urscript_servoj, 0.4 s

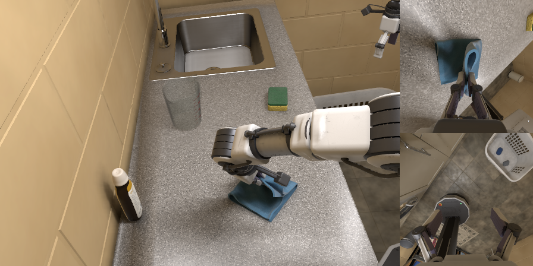R joints 142 -1 102 0 -40 0, 563 -250 99, 0 0 -100, 0 -100 0, 96. L joints 139 43 81 -8 -61 -19, 560 459 98, 4 -45 -89, 9 -89 45, 7. Torso joints 661. Camera 215 907 803, 56 -46 -69, -71 -69 -11
servoj([2.4816, -0.0097, 1.7775, 0.0040, -0.6951, 0.0048]) # right
rq_move(0) # right
servoj([2.4336, 0.7588, 1.4156, -0.1318, -1.0585, -0.3284]) # left
rq_move(238) # left
set_torso([0.661])

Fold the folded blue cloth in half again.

servoj([2.4810, -0.0101, 1.7770, 0.0033, -0.6955, 0.0056]) # right
servoj([2.4175, 0.7725, 1.3974, -0.1042, -1.0730, -0.3668]) # left
